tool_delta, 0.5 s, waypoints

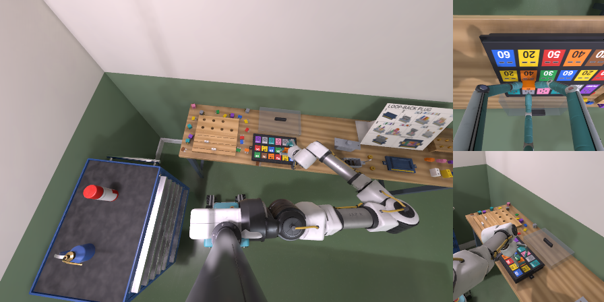R 390 1021 419, 5 83 55, -81 -29 51, 27, tips 0 -22 199, 19 12 199, -14 8 198. Base. Camera 1088, -1 93 36, 100 1 0

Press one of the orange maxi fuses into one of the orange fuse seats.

R502498505500500500483t500506498i493492497m501499500 B500500500
